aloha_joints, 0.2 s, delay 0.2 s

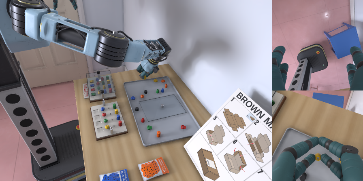R joints 73 48 -97 75 116 -63 3, 504 -201 72, -10 48 -87, 98 22 1, 0, tips 19 -4 131, 19 8 131, -19 13 131, -19 -12 130. L joints 109 117 -97 125 -92 103 -14, 277 479 246, 0 0 -100, 92 -38 0, 112, tips 19 66 131, 19 -66 131, -19 -66 131, -19 66 131. Torso joints 730. Base. Camera 99 -921 660, 34 68 -65, 90 -45 1
[1.897, 2.044, -1.698, 2.185, -1.600, 1.790, -0.243, 1.00, 0.019, 0.066, 0.131, 0.019, -0.066, 0.131, -0.019, -0.066, 0.131, -0.019, 0.066, 0.131, 1.281, 0.841, -1.688, 1.316, 2.017, -1.102, 0.056, 0.00, 0.019, -0.004, 0.131, 0.019, 0.008, 0.131, -0.019, 0.013, 0.131, -0.019, -0.012, 0.130, 0.730, 0.000, 0.000, 0.000]

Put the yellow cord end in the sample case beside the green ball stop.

[1.897, 2.043, -1.698, 2.185, -1.600, 1.790, -0.242, 1.00, 0.019, 0.066, 0.131, 0.019, -0.066, 0.131, -0.019, -0.066, 0.131, -0.019, 0.066, 0.131, 1.266, 1.142, -1.680, 1.617, 1.977, -1.212, -0.150, 0.00, 0.019, -0.001, 0.129, 0.019, 0.004, 0.130, -0.019, 0.009, 0.129, -0.019, -0.008, 0.129, 0.730, 0.000, 0.000, 0.000]
